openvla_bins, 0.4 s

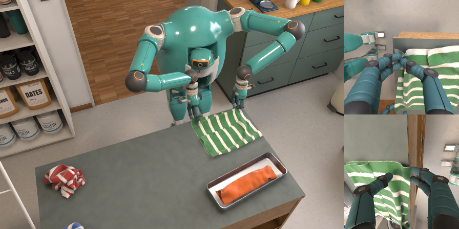R 121 22 1595, 13 88 46, -29 -41 87, 37, tips 0 -28 145, 12 26 147, -12 26 147. L 348 -44 1634, 2 67 74, 32 70 -64, 0, tips 0 5 142, 12 -8 145, -12 -7 145. Base. Camera 2101, -1 -66 -76

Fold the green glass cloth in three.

128 127 126 129 128 128 71 128 130 128 128 126 128 128 126 128 128 128 128 128 128 128 0 128 128 128 128 128 128 128 128 128 128 128 128
